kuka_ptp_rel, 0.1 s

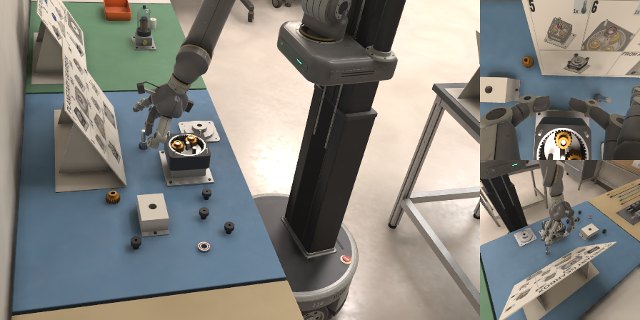R joints -20 42 -7 120 42 -6 75, 612 103 125, 42 -3 -91, -13 -99 -3, 30, tips 0 -28 158, 30 125 157, 0 25 160, -30 124 157. Torso joints 885. Base. Camera 960 1364 1044, -37 -72 -59, -92 37 12

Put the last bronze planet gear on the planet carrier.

PTP_REL {A1 0.64, A2 -0.23, A3 0.42, A4 -0.42, A5 0.22, A6 0.72, A7 0.29}
